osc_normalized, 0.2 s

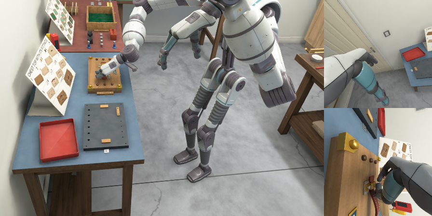R 650 -356 863, 31 -67 -67, 92 40 3, 0, tips 24 44 134, 27 70 136, 9 56 79. L 646 427 1414, 0 0 -100, -100 0 0, 119, tips 21 14 152, 30 -130 154, 6 -130 154. Base. Camera 1180 1110 1906, -45 -63 -64, -86 51 10

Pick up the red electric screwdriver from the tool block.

[0.000, 0.000, 0.000, 0.000, 0.000, 0.000, 0.90, 0.000, -0.010, 0.000, 0.000, 0.015, -0.001, 0.000, 0.000, 0.023, 0.000, 0.000, 0.000, 0.000, 0.000, 0.000, -1.00, 0.000, 0.000, 0.000, 0.000, 0.000, 0.000, 0.000, 0.000, 0.000, 0.000, 0.000, 0.000]
